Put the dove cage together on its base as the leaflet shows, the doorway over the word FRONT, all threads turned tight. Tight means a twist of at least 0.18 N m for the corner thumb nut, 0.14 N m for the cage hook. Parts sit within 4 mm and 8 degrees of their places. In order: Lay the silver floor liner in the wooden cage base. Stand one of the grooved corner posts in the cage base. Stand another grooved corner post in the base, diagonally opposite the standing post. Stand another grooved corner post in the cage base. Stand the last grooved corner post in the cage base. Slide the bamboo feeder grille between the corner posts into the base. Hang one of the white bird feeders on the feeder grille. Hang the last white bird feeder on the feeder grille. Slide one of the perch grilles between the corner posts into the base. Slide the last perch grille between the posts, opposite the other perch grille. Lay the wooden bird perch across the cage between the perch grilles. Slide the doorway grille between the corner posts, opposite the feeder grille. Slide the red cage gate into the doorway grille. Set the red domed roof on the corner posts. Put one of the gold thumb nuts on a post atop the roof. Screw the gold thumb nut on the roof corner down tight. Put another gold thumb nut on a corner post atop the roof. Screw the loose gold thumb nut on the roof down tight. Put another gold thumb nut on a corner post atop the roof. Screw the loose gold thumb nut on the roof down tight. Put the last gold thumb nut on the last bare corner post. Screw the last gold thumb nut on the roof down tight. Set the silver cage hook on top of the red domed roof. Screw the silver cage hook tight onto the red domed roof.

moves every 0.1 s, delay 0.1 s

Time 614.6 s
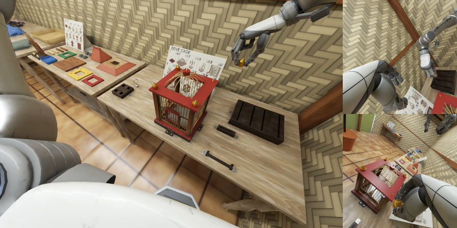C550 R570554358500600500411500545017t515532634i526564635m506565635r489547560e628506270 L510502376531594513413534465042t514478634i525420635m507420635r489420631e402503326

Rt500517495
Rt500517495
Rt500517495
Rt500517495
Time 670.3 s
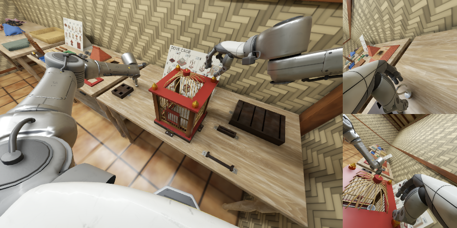C550 R544564359482594529450466580033t514526634i526575635m507575635r489544571e627500265 L428634441500600500545500411050t513482634i525416636m507416635r489457571e407555338

L501518499
L501512498
L501505498
hold
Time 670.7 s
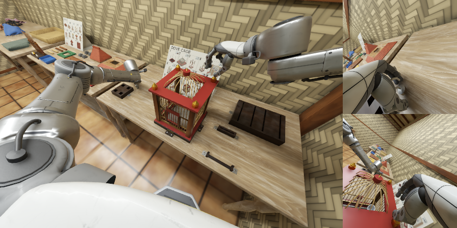C550 R544564359482594529450466580033t514526634i526575635m507575635r489544571e627500265 L429643441500600500544500410050t513482634i525416636m507416635r489457571e408561339

L500499498
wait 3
Lt501497500i500504500m500504500
Lt501495500i500505500m500505500
Li500505500m500505500
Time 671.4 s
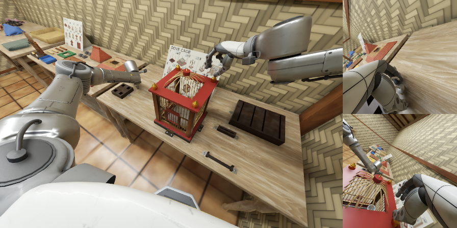C550 R544564359482594529450466580033t514526634i526575635m507575635r489544571e627500265 L429643441500600500545500410047t513481634i525418636m507418635r489457571e408561339

Lt501496500i500506500m500505500
Lt501496500i500506500m500505500
Lt501496500i500506500m500505500
Lt501496500i500506500m500505500
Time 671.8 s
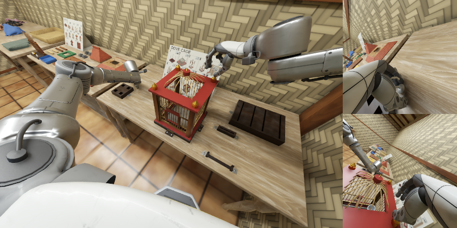C550 R544564359482594529450466580033t514526634i526575635m507575635r489544571e627500265 L429643441500600500545500411035t514477634i525425636m507425635r489457571e408561339

Lt501496500i500506500m500505500
Lt501495500i500506500m500505500
Lt501495500i500507500m500505500
Lt501496500i500507499m500505500
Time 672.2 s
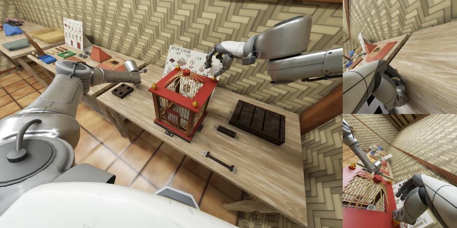C550 R544564359482594529450466580033t514526634i526575635m507575635r489544571e627500265 L429643441500600501545501411024t515472634i526431636m506431635r489457571e408561339

Lt501496500i500508499m500505500
Lt500501500i500502499m500505500
Lt500495499i499503499m500502499
Lt501488497i498506498m500503498r500500498
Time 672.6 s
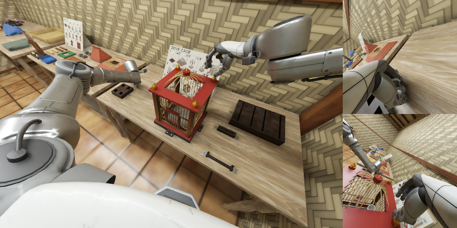C550 R544564359482594529450466580033t514526634i526575635m507575635r489544571e627500265 L429643441500600501545501411019t515471635i526435636m507436636r489457571e408561339

Lt502481495i498509498m500506497r500500497
Lt502481495i498509497m500507497r500500497
Lt502481495i498510497m500508497r500500497
Lt502482495r500500497
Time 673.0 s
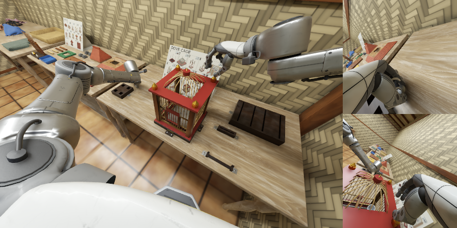C550 R544564359482594529450466580033t514526634i526575635m507575635r489544571e627500265 L429643441500600500545500410017t515469634i525435636m507436635r489457568e408561339

Lt502482495r500500497
Lt502482495r500499497
Lt502482495r500499497
Lt502482495r500499497
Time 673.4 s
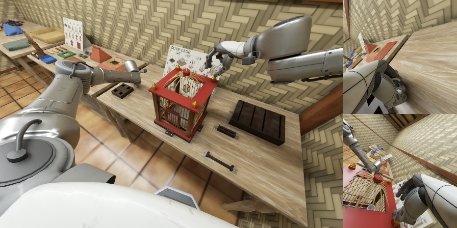C550 R544564359482594529450466580033t514526634i526575635m507575635r489544571e627500265 L429643441500600501545501410017t515469634i525436636m507436635r489456564e408561339

Lt501482495
Lt501482495r500499498
Lt501482495
Lt501482495r500498499
Lt501482495
Lt501482495
Lt501482495
Lt501482495
Lt501482495
Lt501482495
Lt501482495
Lt501482495
L500493499t501482495i499510497
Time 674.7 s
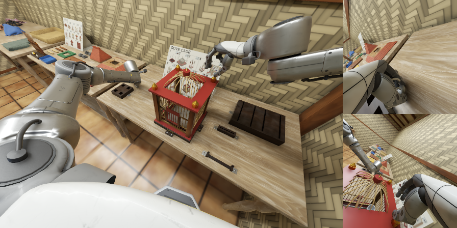C550 R544564359482594529450466580033t514526634i526575635m507575635r489544571e627500265 L429643441500600501545501410017t515469634i525436636m507436635r489453560e408561339

L500483499t501482495
L504472495t501487497i499508498m499505498
L512464488500501500500t501487497e492476498
L519462480500502500500t501486496i498508497
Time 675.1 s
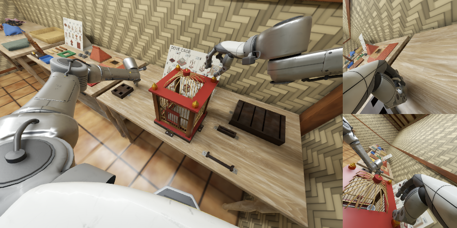C550 R544564359482594529450466580033t514526634i526575635m507575635r489544571e627500265 L429637440500600501545501411017t515469634i526436636m507436636r489453560e406558338

L527464474499503500500t501484496i498509497m500506497
L531466470499503500500t501482495m500507497
L532467469499503500500t501482494i498510496m500507496
L531468469499503500500t501482494e497479497
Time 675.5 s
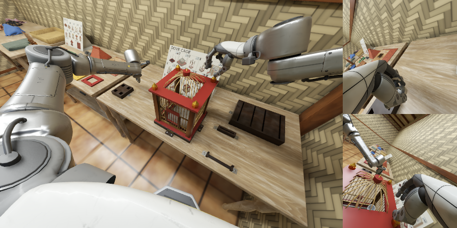C550 R544564359482594529450466580033t514526634i526575635m507575635r489544571e627500265 L440622431500600501541501409017t515469634i526435636m507436635r489453560e400547335

L532467469499503500500t501482495
L532466469499503500500t501482495
L532467469499504500500t501482495
L532468469499503500500t501482495
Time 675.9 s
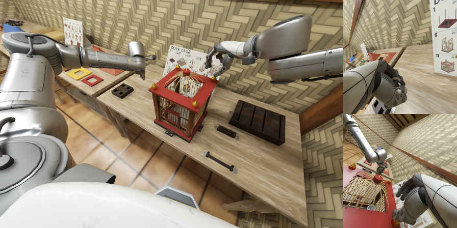C550 R544564359482594529450466580033t514526634i526575635m507575635r489544571e627500265 L453608418500600501538501407017t515469634i526435636m507436635r489453560e397538333

L532468469498503500500t501482495
L532467469498503500500t501482495e509482502
L532467469499503500500t501482495e512481503
L532467468499503500500t501482495
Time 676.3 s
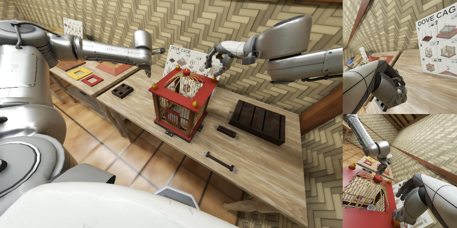C550 R544564359482594529450466580033t514526634i526575635m507575635r489544571e627499265 L466595405500600501533501406017t515469634i526435636m507436635r489453560e398531333

L532467468499504500500t501482495
L532467469499504500500t501482495
L532467469499503500500t501482495m500507498
L532467469499503501500t501482495
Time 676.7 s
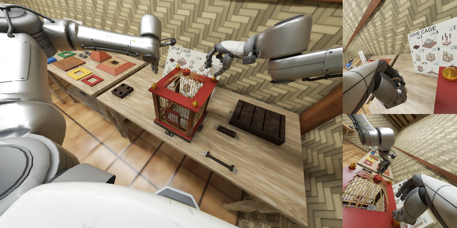C550 R544564359482594529450466580033t514526634i526575635m507575635r489544571e626499265 L480581392500600501528501404017t515469634i526435636m507436635r489453560e403524333

L532468469499503501500t501482495e523480505
L532467469499503500500t501482495m499507497e524479504
L532467469499503500500t501482495e524479503
L532468468499503500500t501482495
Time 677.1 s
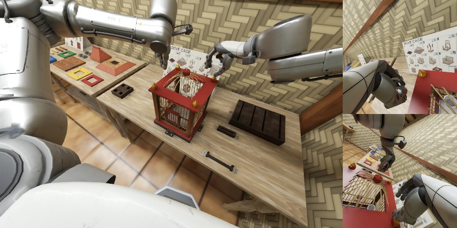C550 R544564359482594529450466580033t514526634i526575635m507575635r489544571e626499265 L493567379500600501524501403017t515469634i526435636m507436636r489453560e411516335

L532467468499503500500t501482495
L531467469500503500500t501483495
L531467469500504500500t501483495
L527477473499503500500t501483495
